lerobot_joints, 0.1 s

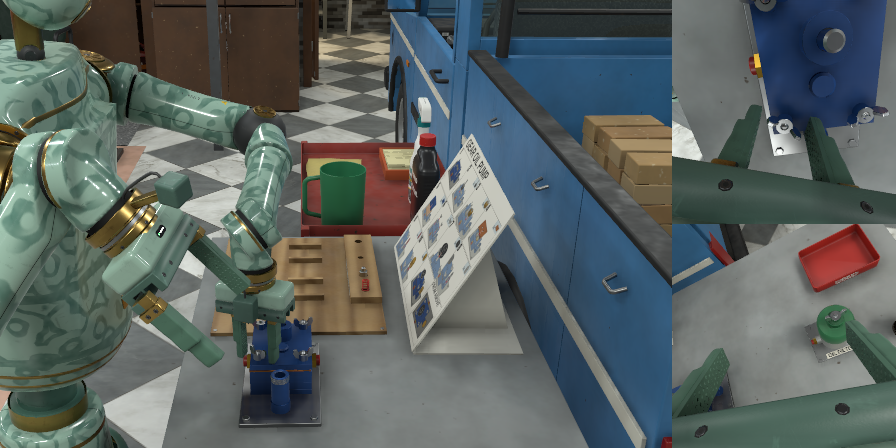R joints -5 61 53 141 120 -127 -98, 352 -431 345, 68 -2 -73, -15 -98 -12, 110. L joints 82 0 -101 93 -135 98 135, 359 -69 71, 2 2 -100, 94 -35 1, 42. Torso joints 379. Base. Camera 438 -1152 763, 3 91 -40, 100 -3 1
{"right_j1.pos": -4.9, "right_j2.pos": 61.2, "right_j3.pos": 53.2, "right_j4.pos": 140.7, "right_j5.pos": 120.5, "right_j6.pos": -126.6, "right_j7.pos": -98.2, "right_grip.pos": 100, "left_j1.pos": 81.7, "left_j2.pos": -0.2, "left_j3.pos": -100.6, "left_j4.pos": 92.7, "left_j5.pos": -134.7, "left_j6.pos": 97.8, "left_j7.pos": 135.4, "left_grip.pos": 38, "t1.pos": 379.3, "forward.pos": 0.0, "left.pos": 0.0, "turn_left.pos": 0.0}

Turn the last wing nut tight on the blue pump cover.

{"right_j1.pos": -4.9, "right_j2.pos": 61.2, "right_j3.pos": 53.2, "right_j4.pos": 140.7, "right_j5.pos": 120.5, "right_j6.pos": -126.7, "right_j7.pos": -98.2, "right_grip.pos": 100, "left_j1.pos": 79.5, "left_j2.pos": 0.2, "left_j3.pos": -98.3, "left_j4.pos": 92.8, "left_j5.pos": -138.0, "left_j6.pos": 100.5, "left_j7.pos": 150.5, "left_grip.pos": 38, "t1.pos": 379.3, "forward.pos": 0.0, "left.pos": 0.0, "turn_left.pos": 0.0}
